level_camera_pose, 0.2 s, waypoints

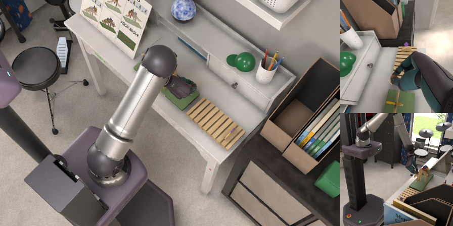R 80 1325 778, 48 71 51, 64 12 -76, 0, tips 15 40 125, 16 55 125, 6 45 63, -10 42 56, -22 41 51. Base. Camera 1509, -1 90 44, 100 1 0
R520831444548571551564512424000t500500500i500500500m500500500r500500500l500500500 B500500500

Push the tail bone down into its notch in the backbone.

R510823454549571550565508425000t501511496i503487495r500500501
